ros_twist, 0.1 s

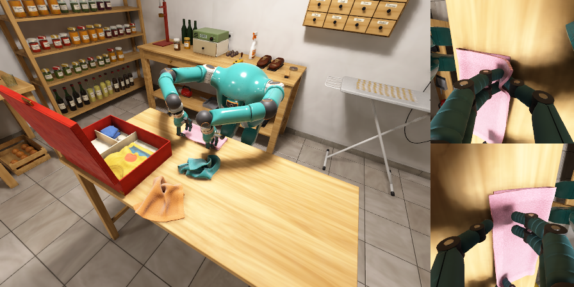R 535 -100 43, -34 -1 -94, -94 -3 34, 27, tips 0 -22 145, 12 21 146, -12 21 146. L 532 78 32, -42 -2 -91, 90 4 -42, 0, tips 0 8 146, 12 -5 147, -12 -6 148. Base. Camera 1261 485 714, -68 -37 -63, -51 86 5

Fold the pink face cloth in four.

right_twist: {linear: {x: 0.000, y: 0.000, z: 0.000}, angular: {x: 0.00, y: 0.00, z: 0.00}}
right_gripper: {position: 0.027}
right_thumb: {thumb_x: 0.000, thumb_y: 0.000, thumb_z: 0.000}
right_index: {index_x: 0.000, index_y: 0.000, index_z: 0.000}
right_middle: {middle_x: 0.000, middle_y: 0.000, middle_z: 0.000}
left_twist: {linear: {x: -0.028, y: 0.002, z: 0.052}, angular: {x: 0.02, y: -0.12, z: 0.01}}
left_gripper: {position: 0.000}
left_thumb: {thumb_x: 0.000, thumb_y: 0.000, thumb_z: 0.000}
left_index: {index_x: 0.000, index_y: 0.000, index_z: 0.000}
left_middle: {middle_x: 0.000, middle_y: 0.000, middle_z: 0.000}
cmd_vel: {linear: {x: 0.000, y: 0.000}, angular: {z: 0.00}}
